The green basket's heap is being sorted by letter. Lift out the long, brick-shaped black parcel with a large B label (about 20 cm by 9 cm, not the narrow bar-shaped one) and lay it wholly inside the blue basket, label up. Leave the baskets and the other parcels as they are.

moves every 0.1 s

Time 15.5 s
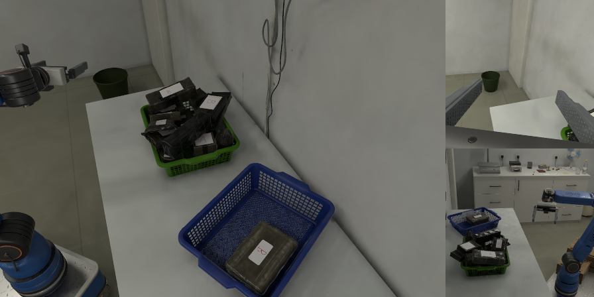C543 R365629497498528596600503501128

R499498499
R501500500499499498500
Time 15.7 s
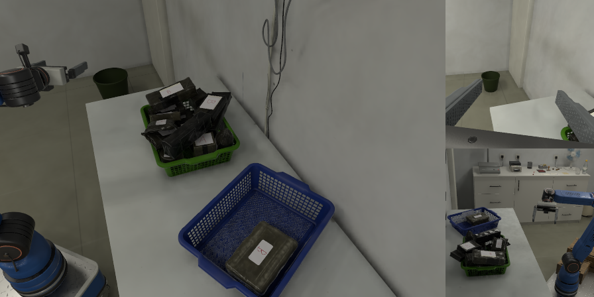C543 R365629497498528596600503501128

R504502502498497496500
R507505505496494493500
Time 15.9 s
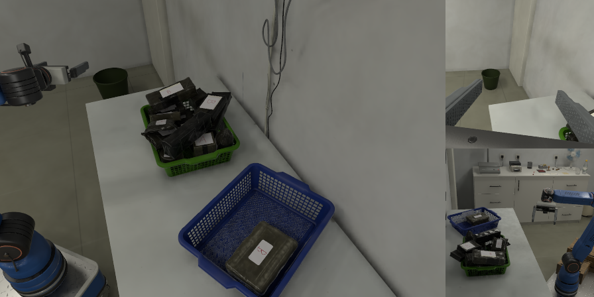C543 R366630498497529596600500503128

R511506507493492490500
R513508509492490488500
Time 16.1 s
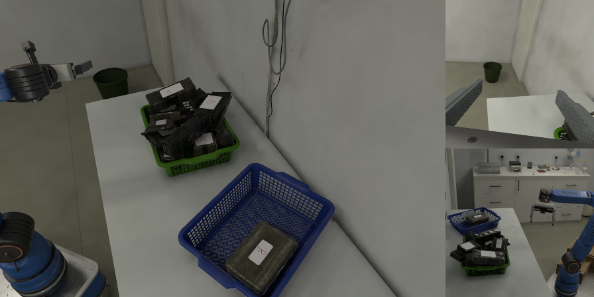C543 R369631500494535593599492510128

R515509510491489487500
R516509509491489486500
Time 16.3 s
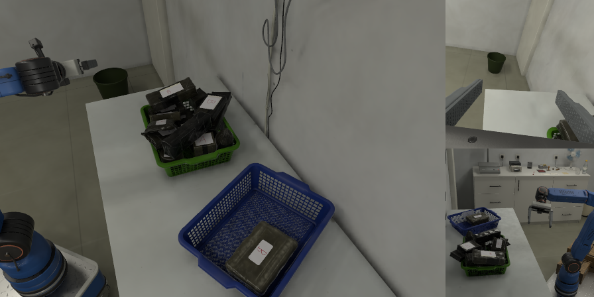C543 R372634502490541590597484518128

R515508509491489486500
R515509509492489486500
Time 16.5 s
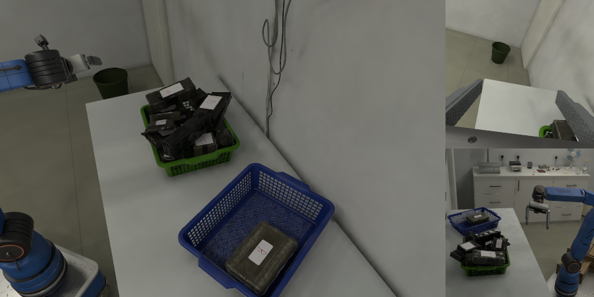C543 R376636504488548587593476527128

R516509510491488486488
R517509510491489486500
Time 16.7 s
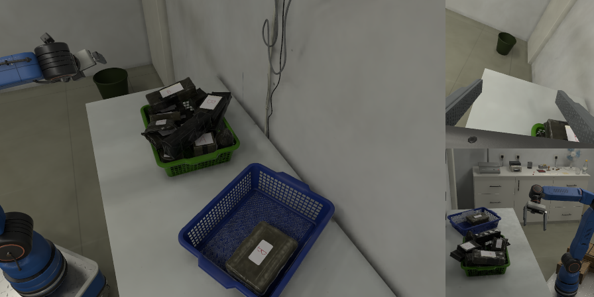C543 R379638506486555582588469536128

R517509510491489486500
R516508509492489486500
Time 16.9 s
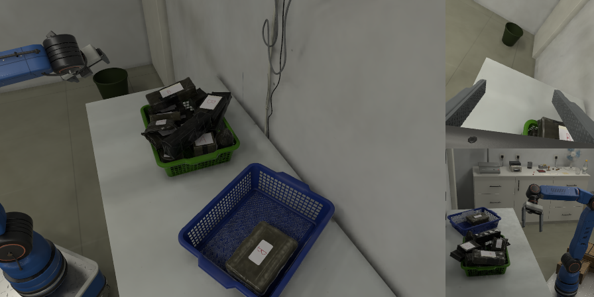C543 R383640508485561578582463544116

R516508509491489486500
R517508509491489486500
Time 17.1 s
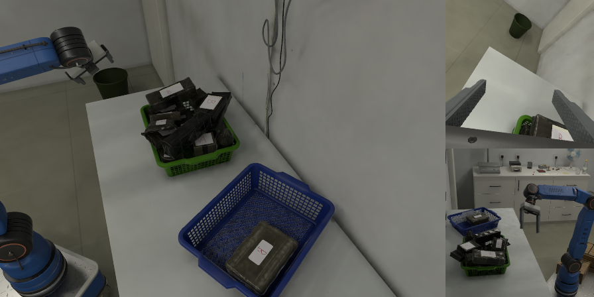C543 R385642510485565574576460551116

R517508509491489486500
R518508509491489486500
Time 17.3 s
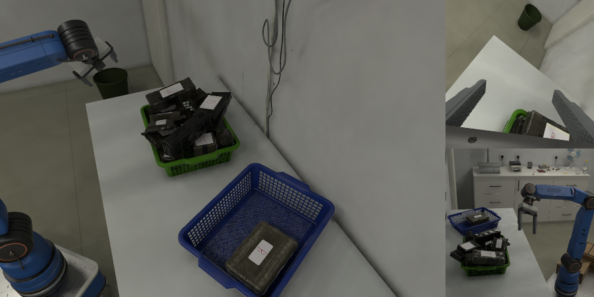C543 R390644512487573567565455561116

R517507509491489486500
R518508510491489486500
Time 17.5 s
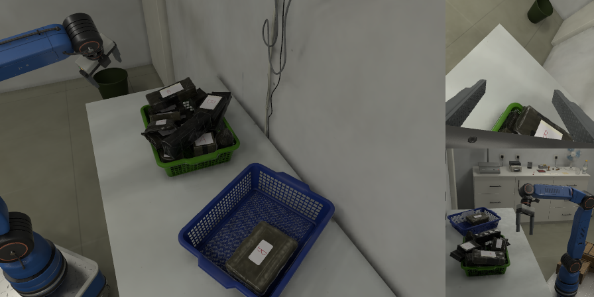C543 R394646514489578561556454569116

R518508509492489486500
R518508509492489486500
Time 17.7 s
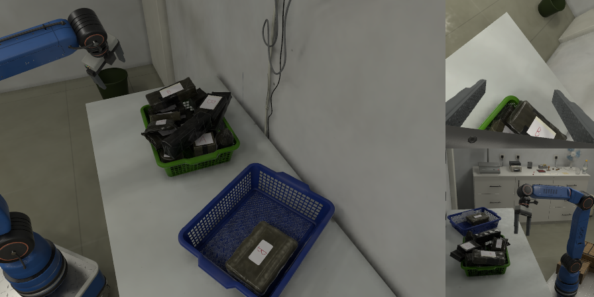C543 R398648516492582556546453575116

R518508509491489486500
R518508509491489486500
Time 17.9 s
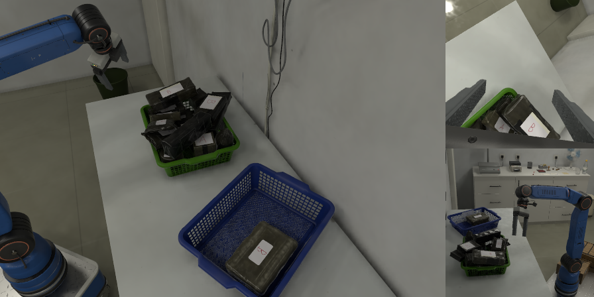C543 R402650518496586550535454582116

R519508509491489486500
R519508508491489485500
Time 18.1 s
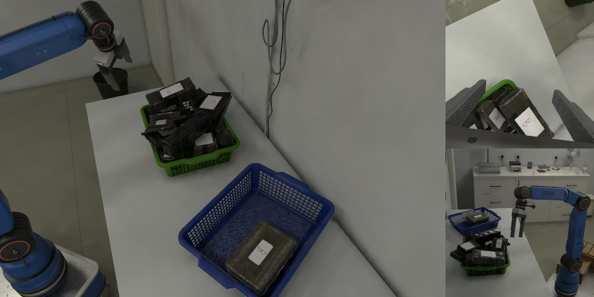C543 R406652520501589545524456587116

R519508509491489485500
R519508509491489486500
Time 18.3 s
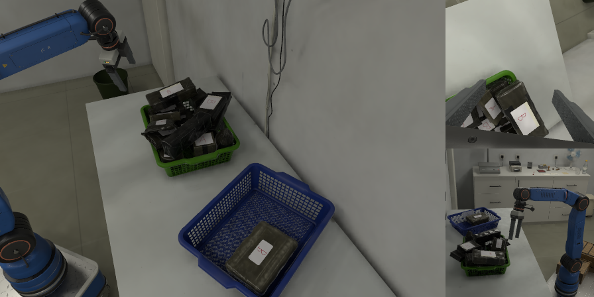C543 R410654522507592539513460591116

R519508509491489486500
R519509508491489486500
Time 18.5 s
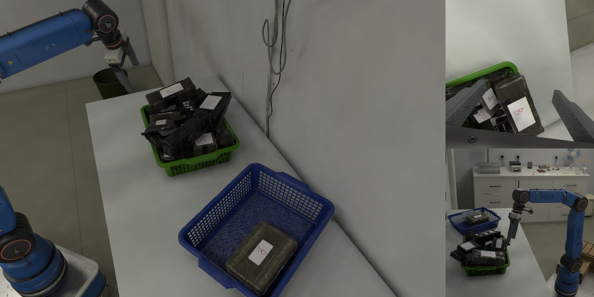C543 R414656524513593534502465594116

R518508508492489485500
R518509508492489486500
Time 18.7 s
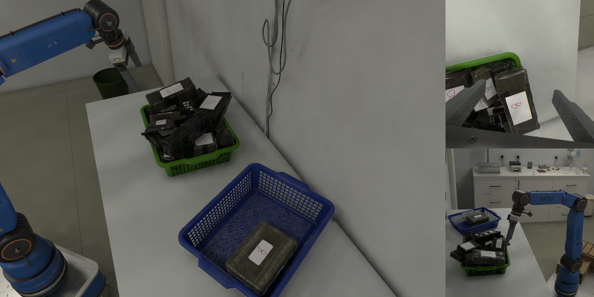C543 R418658526520593530491471595116

R518509509491489486500
R519510508491489486500
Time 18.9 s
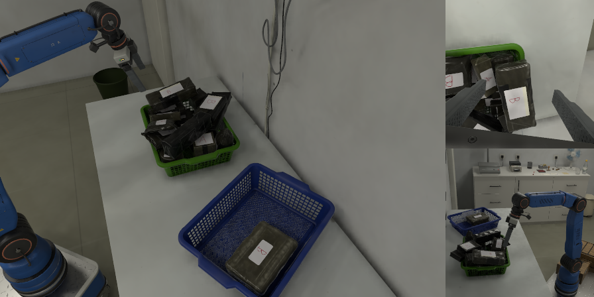C543 R421660527524593527484477596116

R518510508491489485500
R517509507492489486500
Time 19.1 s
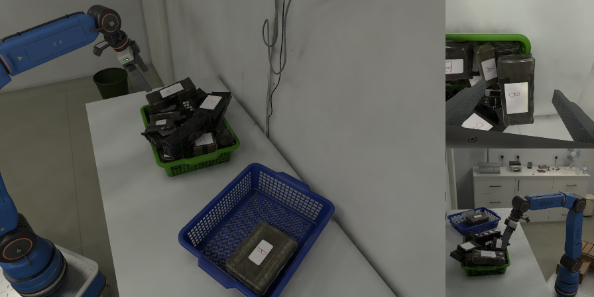C543 R426663529534591523472487595116

R515509507492490487500
R513507505494492490500
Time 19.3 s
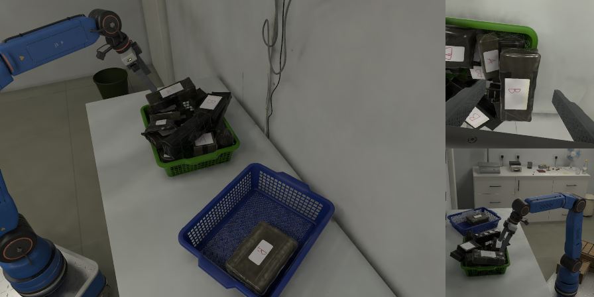C543 R429665531540590520465495593116

R509504504496494492500
R505501502498497495500
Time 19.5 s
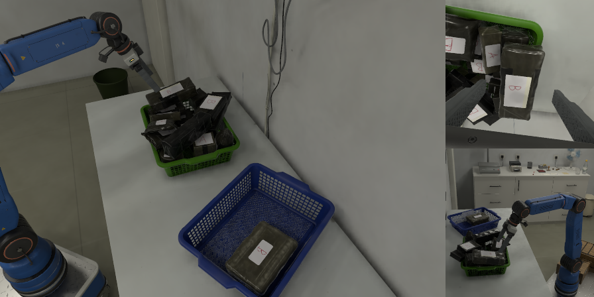C543 R431666532543588520461499592116

hold
hold
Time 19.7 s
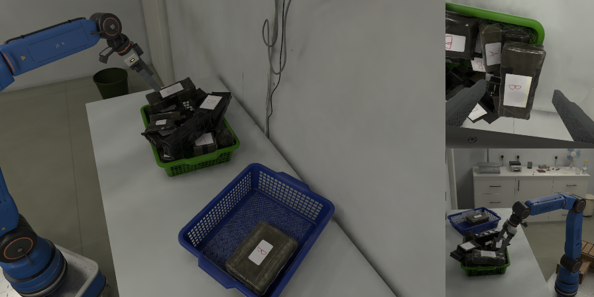C543 R431666532544588519461499592116

R499498499500500500500
hold
R500499500
R504504502
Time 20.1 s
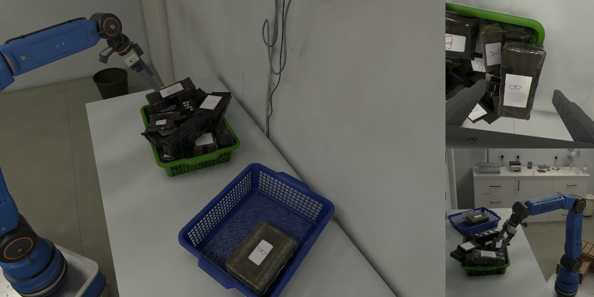C543 R431667532544588519461499592116

R509512504
R515521506
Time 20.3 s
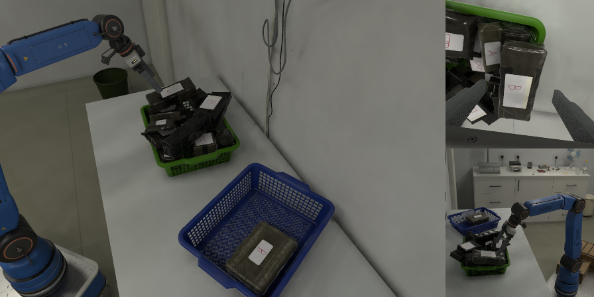C543 R433669533544588519461499592116

R517527507499500499500
R518530507
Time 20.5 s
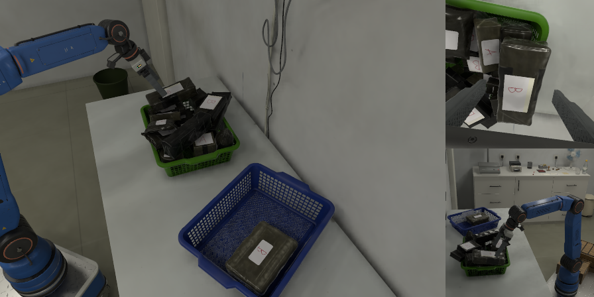C543 R437675534544588519461500592116

R515529506
R512523504
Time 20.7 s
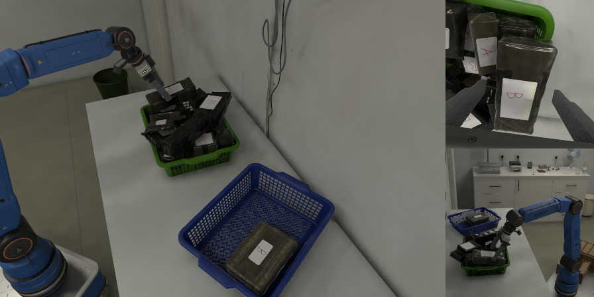C543 R440681535544588518461500592116

R509518504
R506513503
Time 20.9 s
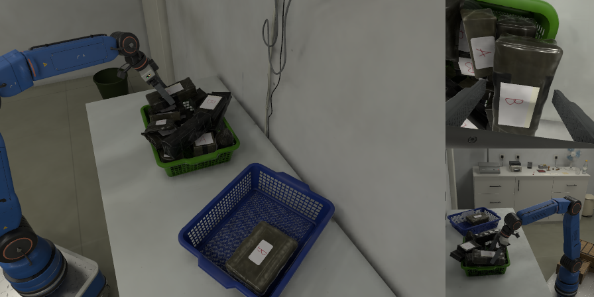C543 R442686536544588518461500592116

R504509502
R502504501
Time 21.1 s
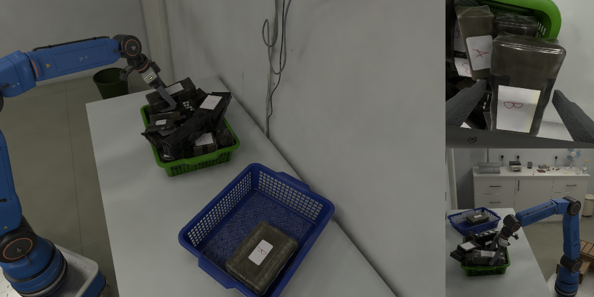C543 R444688537544588518461500592116

hold
hold
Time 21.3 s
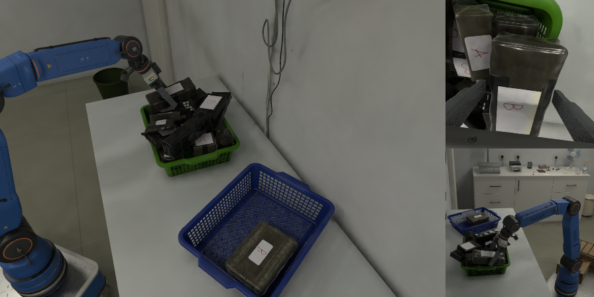C543 R444689537544588518461500592116

R499498499500499500460
R499498499500499500460
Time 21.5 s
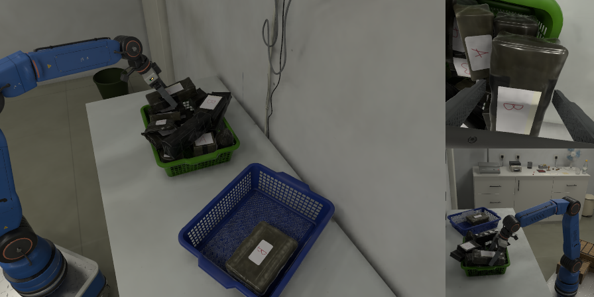C543 R444689537544588519460500592116

R499498499500500500460
hold
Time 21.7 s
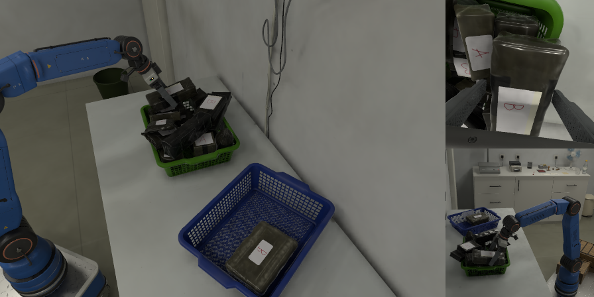C543 R444689537544588519460500592099

R499497500500500500460
R499497500500500500460
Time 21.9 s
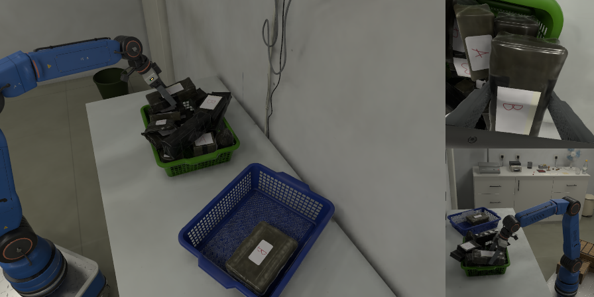C543 R444689537544588519460500592089

R499497500500500500490
R498497499500500500490
R498497499500500500490
